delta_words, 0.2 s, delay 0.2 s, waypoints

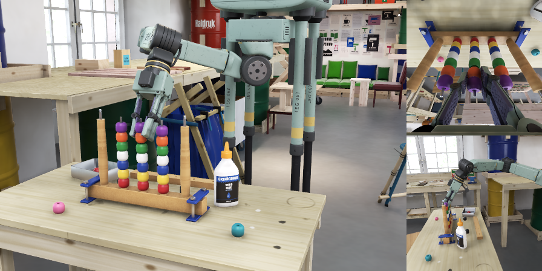R -147 224 1020, -20 85 -48, 92 0 -38, 26. Camera 414, 0 23 97, 100 0 0

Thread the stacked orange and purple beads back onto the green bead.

R down 4 away 1 tipaway 0 close 25
